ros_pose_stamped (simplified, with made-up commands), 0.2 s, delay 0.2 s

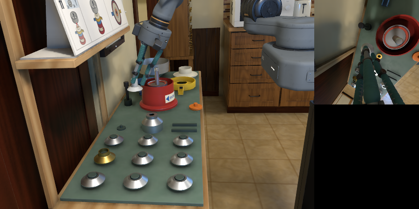R 581 -25 138, 42 0 -91, -46 -86 -21, 27. Camera 374 932 434, 14 -92 -38, -99 -12 -6
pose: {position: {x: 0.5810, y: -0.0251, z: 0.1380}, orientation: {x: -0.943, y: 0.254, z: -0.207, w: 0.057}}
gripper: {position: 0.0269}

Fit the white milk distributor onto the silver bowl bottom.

pose: {position: {x: 0.5327, y: -0.0745, z: 0.2111}, orientation: {x: -0.944, y: 0.255, z: -0.203, w: 0.053}}
gripper: {position: 0.0186}
